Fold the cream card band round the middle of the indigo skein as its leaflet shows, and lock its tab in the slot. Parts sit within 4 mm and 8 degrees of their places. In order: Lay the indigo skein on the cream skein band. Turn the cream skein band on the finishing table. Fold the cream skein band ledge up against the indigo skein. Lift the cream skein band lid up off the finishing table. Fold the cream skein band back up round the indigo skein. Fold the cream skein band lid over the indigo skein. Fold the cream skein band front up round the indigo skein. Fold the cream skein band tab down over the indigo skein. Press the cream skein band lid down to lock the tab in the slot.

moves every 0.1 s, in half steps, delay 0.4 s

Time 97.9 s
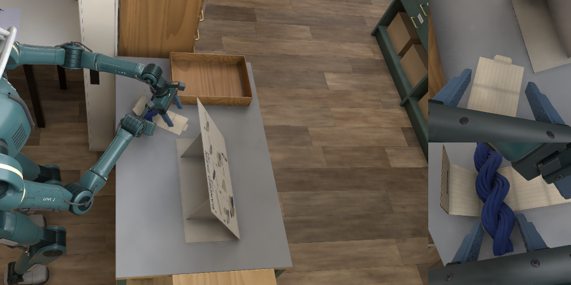C556 R500859499519577561596500470053e454831402 L530853506550585483466501406085e429815532

hold
hold
hold
L500500500500500500516
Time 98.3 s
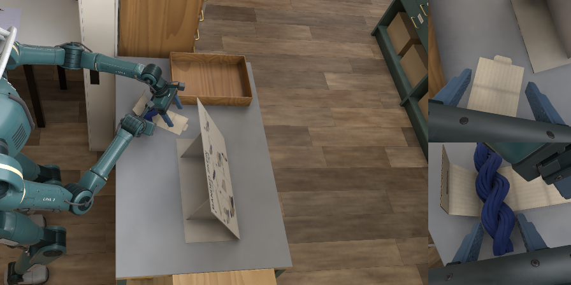C556 R500859499519577561596500470053e454832401 L530853506551584483466502406085e429815532

R500498500
L500502500
R499496503500506500500 L503514497503502507500
R499498503500510500500 L509526494506502515500
R496506502500508500500 L511532491506502519500
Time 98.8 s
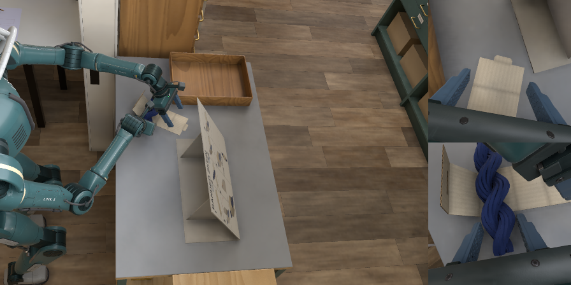C556 R500859499519577561596500470053e454831402 L530853506551584483466502406093e429815532

R497514499498502501500e504498494 L509536494505502517500
R497512499 L506532498505502511500
L502528499
L501516502
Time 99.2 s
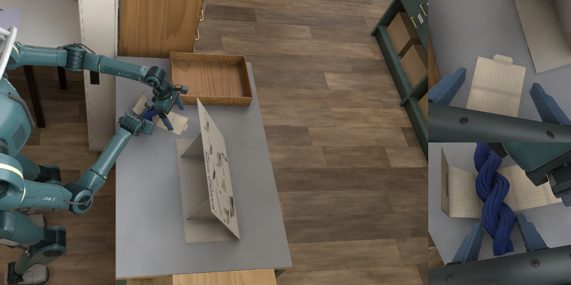C556 R500859499521577560594500466053e454832402 L531857505545588485465502406101e432813529

L500510500
hold
hold
L500510500500500500484
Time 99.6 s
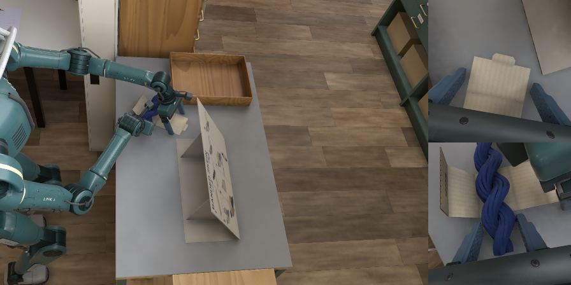C556 R500859500522577560594500466053e455831401 L532862505539591486464501407101e437811524

hold
hold
hold
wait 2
L500508500
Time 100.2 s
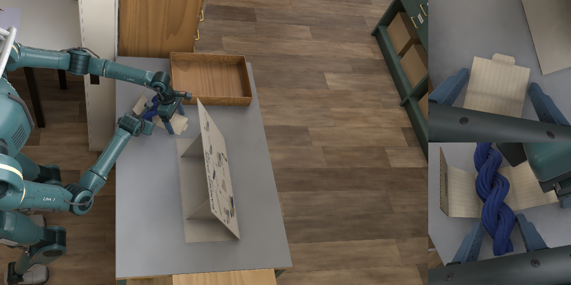C556 R500859500522577560594500466053e455831401 L532862505539591486464501407090e436812524

L500502500
L500498500499500498500
L499496498498500494500
L500490500495500489500
L500488500493500483500
R499512498 L498486501492500480500
L499482503489500474500
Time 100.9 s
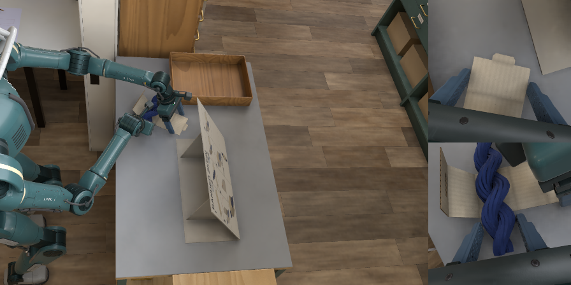C556 R500859500522577560594500466053e455831401 L532862505540591486464502407089e436812524

L497480503488500470500
L495476504487500469500
L491476506487500469500
L490478506487500469500
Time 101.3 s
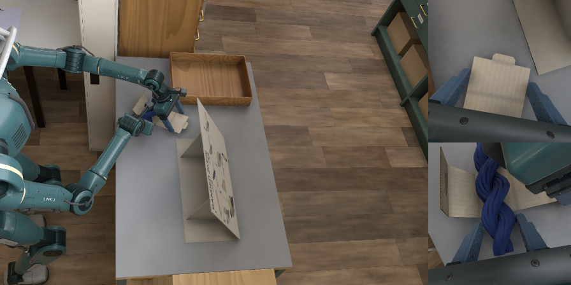C556 R500859499522577560594500466053e455831401 L532859505551584482463502407089e431815529

L489482505491502473500
L494490502494502485500
L500498500498500494500
hold
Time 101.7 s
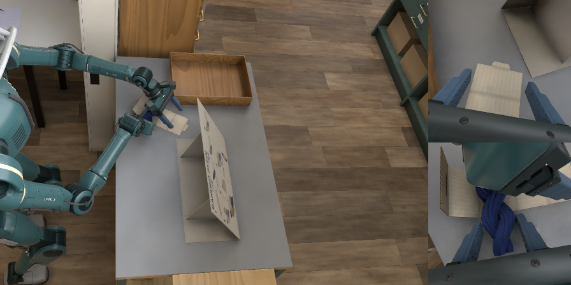C556 R500859500522577560594500466053e455831401 L530854505569568474464501407085e421821535

hold
hold
R500500500500500500500
hold
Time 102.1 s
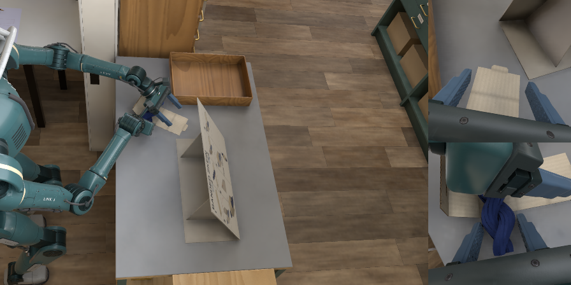C556 R500859500522577560594500466053e455831401 L529852506575560472464502407085e415824537

hold
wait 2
L500500500500500500516
hold
hold
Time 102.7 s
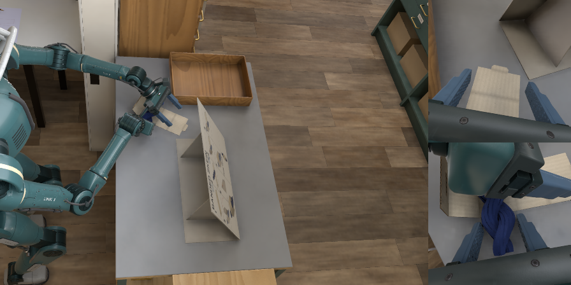C556 R500859500522577560594500466053e455831401 L529852506575560472463502407085e415824537

hold
L500502500501500502500
L502506499504500509500
L506510498508500519500
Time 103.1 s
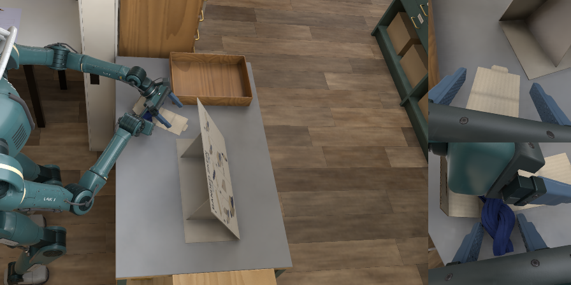C556 R500859500522577560594500466053e455831401 L529852506575560472463502407101e415824537

L506516498510500524500
L506518498511500528500
L506518498511500532500
L506516498511500532500
L505518496513500531500
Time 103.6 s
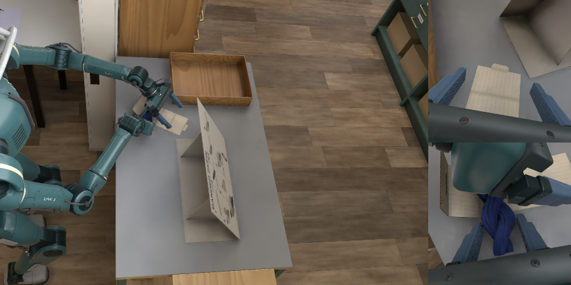C556 R500859500522577560594500466053e455831401 L530853505571566473463502407101e418822536

L503518497511500528500
L503516497510500524500
L502518499508500519500
L502520499504500509500
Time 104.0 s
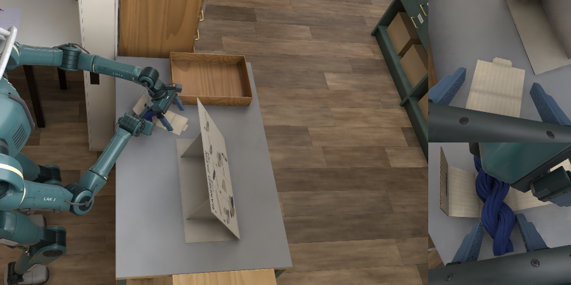C556 R500859500522577560594500466053e455831401 L531857505555581479463501407101e428817532

L500520500
hold
L500510500500500500484
hold
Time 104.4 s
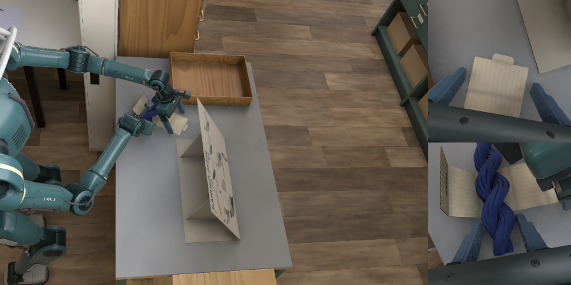C556 R500859500522577560594500466053e455831401 L532861505540591486463501407101e436811525

hold
hold
L500510500501500502500
hold
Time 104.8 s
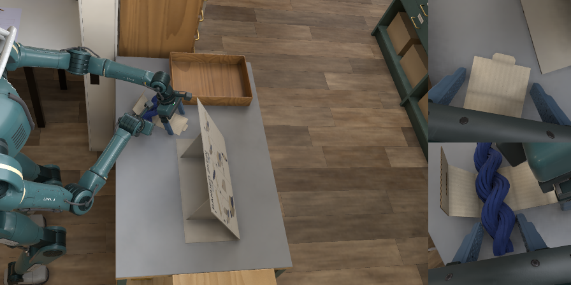C556 R500859499522577560594500466053e455831401 L532862505539591486463501407100e436811524

L500508500
R503496501 L500502500500500500500
R503494501 L500496500499500498500
R500494500 L500490500497500493500
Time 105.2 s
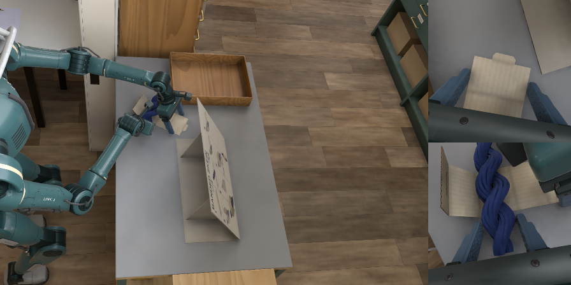C556 R500859499522577560594500466053e455831401 L532862505538591486463501407089e437811524

R497496499 L499486498496500491500
R497498493 L498492494
R498500486 L497496486
R497500477 L495500478
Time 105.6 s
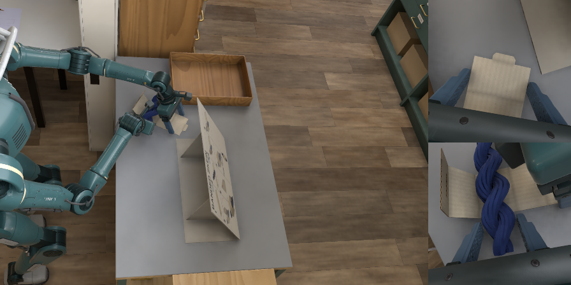C556 R500859500521577560594500466053e455831401 L532861504539591486463501407089e437811525

R496498474 L496500476
R496500474 L496500476
R496500480 L496500480
R497500488 L497502486
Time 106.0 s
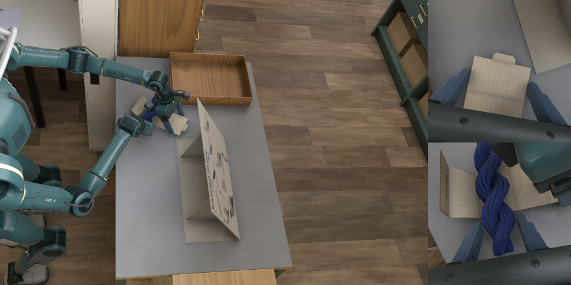C556 R500858498522577560594500466053e455832400 L531860503542589484463501407089e435813526

R498500494 L499504492
L500506496502500504500
L499506498502500506512
R502498499 L500502500
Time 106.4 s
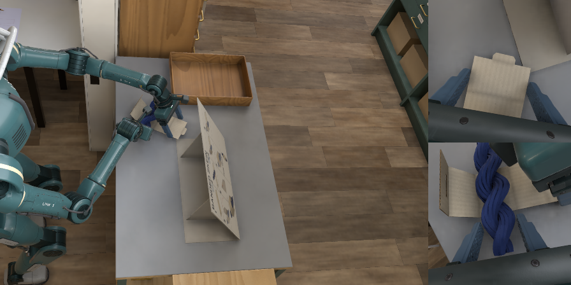C556 R499858493522577560594500466053e455834395 L531860498542589484463501407089e435813526

hold
hold
R500500500 L502502499
L502506499501500502500
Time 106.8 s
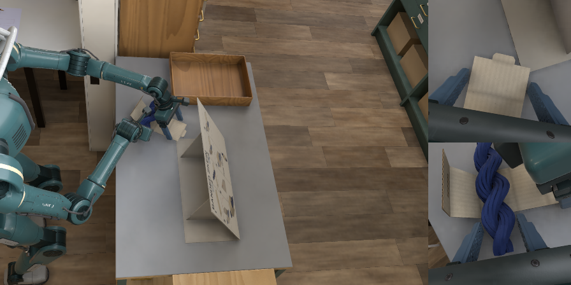C556 R498859492521577560594500466053e454834394 L531861497540590485463501407097e436813524

L504510498502500504500
L504510498
L504510498
hold
hold
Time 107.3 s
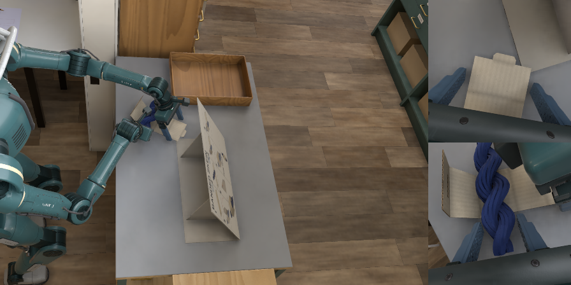C556 R499858492521577560594500466053e454834394 L531862497540591485463501407101e436813524

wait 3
R503502501
hold
hold
R502498499
hold
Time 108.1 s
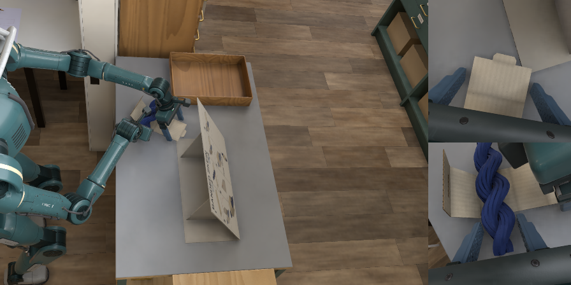C556 R498858492522577560594500466053e454834394 L531862497538591486463501407101e437812523

R502502499500502500500 L502510499
R500506500500504500500 L499508498
R498508501
R500510500498502501500
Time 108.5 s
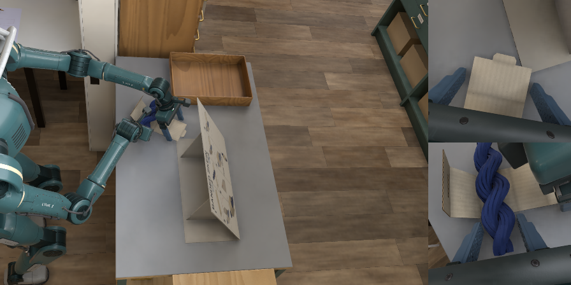C556 R499858492522577560594500466053e454834395 L531862497538591486463501407101e437812523

R500510500496500502500
R501512497494500502500
hold
hold
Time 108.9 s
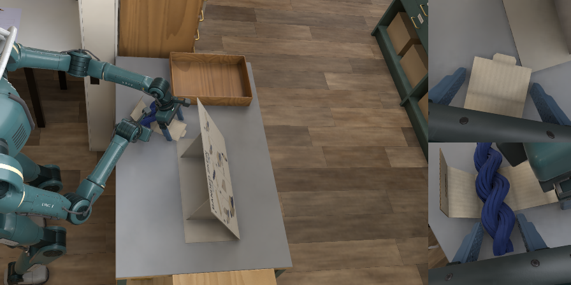C556 R498859492523577559593500464053e454834395 L531862497539591486463501407101e437813523

L499508498501502502484
hold
hold
hold
L502506504500498500500
